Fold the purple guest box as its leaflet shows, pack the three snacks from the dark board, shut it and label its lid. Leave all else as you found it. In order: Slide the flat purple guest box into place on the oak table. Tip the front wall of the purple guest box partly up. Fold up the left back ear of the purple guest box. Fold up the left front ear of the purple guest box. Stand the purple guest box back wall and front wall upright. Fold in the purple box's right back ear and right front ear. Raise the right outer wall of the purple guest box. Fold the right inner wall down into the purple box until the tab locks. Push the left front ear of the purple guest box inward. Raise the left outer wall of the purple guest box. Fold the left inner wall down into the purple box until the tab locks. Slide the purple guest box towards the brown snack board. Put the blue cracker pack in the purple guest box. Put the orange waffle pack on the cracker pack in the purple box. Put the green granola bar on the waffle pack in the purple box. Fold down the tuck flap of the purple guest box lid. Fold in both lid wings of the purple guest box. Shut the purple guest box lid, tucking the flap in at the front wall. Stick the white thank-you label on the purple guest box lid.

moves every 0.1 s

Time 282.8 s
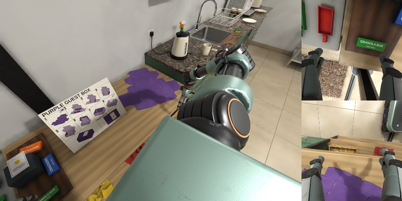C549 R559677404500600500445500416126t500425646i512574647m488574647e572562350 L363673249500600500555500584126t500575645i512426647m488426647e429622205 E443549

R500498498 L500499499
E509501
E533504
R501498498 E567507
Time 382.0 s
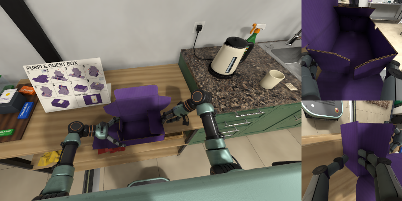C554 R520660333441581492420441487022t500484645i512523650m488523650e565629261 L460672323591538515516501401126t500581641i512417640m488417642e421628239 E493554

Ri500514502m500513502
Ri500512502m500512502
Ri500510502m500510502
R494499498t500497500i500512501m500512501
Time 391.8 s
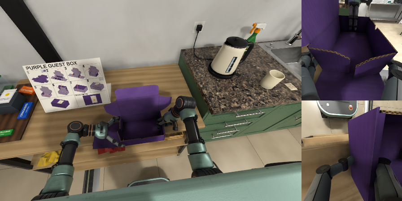C554 R516676332462592495409461486001t500499637i512517646m488517646e548629257 L459672324591538515517500401126t500584639i512415639m488416640e419628239 E493554

L465484492499500503500t500513490i500487493m500485491
L465482491498500507500t500512492i500489494
L467479489498501512500t500508495i500493496
L471477489498501515500t500504497
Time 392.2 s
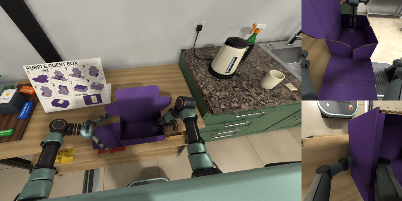C554 R516676332462592495409461486001t500499637i512517647m488517646e549629257 L443664320587548514516500401126t500598629i512402632m488401631e407624234 E493554

L483485493498501510500i500498499m500499499
Lt500501499
Rt500510495m500480491 L501499500500500500500
hold
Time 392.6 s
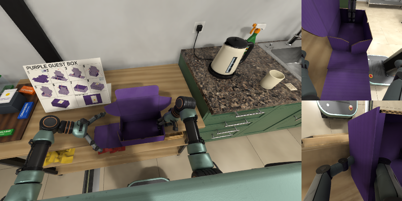C554 R516676332462592495409461486001t500499637i512517647m488517646e549629257 L438660318582556513515500401126t500600628i512400630m488400630e402621232 E493554

L501500499
hold
hold
L501499498
hold
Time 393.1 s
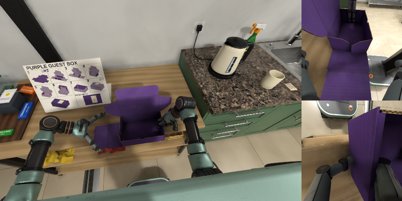C554 R516676332462592495409461486001t500499637i512517647m488517646e549629257 L438660318582556513516500401126t500600628i512400630m488400630e402621232 E493554

L500499498
hold
hold
hold
R501500501 L501500502 B498500501
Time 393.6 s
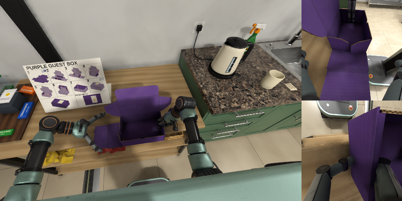C554 R516676332462592495409461486001t500499637i512517647m488517646e549629257 L438660318582556513516500401126t500600628i512400630m488400630e402621232 E493554

R501500505 L501500506 B495499502
R501500508500501500500 L501499509500501500500 B492498504
R502500509 L502498512 B489498506
R503500511500501500500 L502499513500501501500 B487498506
